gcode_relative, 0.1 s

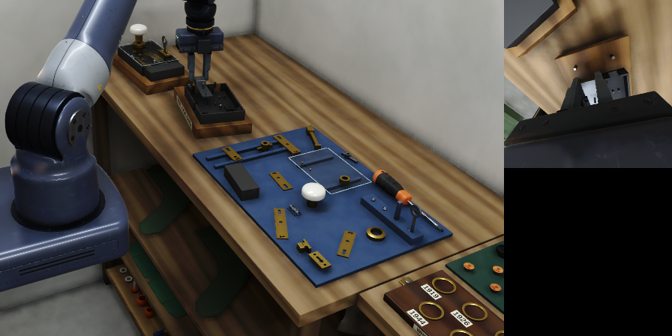R 525 384 77, 0 0 -100, 98 -19 0, 25. Base. Camera -147 -972 755, 45 72 -53, 87 -50 7

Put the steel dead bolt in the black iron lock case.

G91 G1 X-0.1 Y-0.3 Z-1.1 A0.0 B0.0 C0.0 S0.0
